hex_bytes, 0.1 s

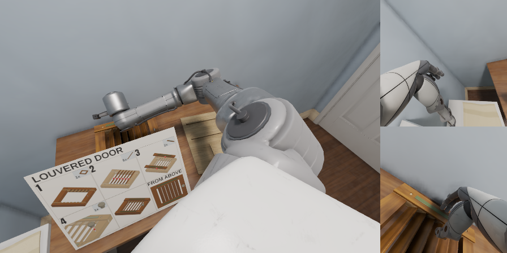R -324 623 558, 0 100 1, -35 -1 94, 48, tips 13 18 134, 25 82 135, 7 84 135, -11 43 71. L -605 112 -13, 0 100 0, 81 0 -59, 104, tips 9 10 133, 25 -112 135, 6 -113 135, -11 -113 131. Base. Head -54 50. Camera 690, 0 77 64, 100 0 0

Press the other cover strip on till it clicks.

8077F182980080080087E800800800800800800800800800800800800800800800800800800000800800800800800800800800800800800800800800800800800
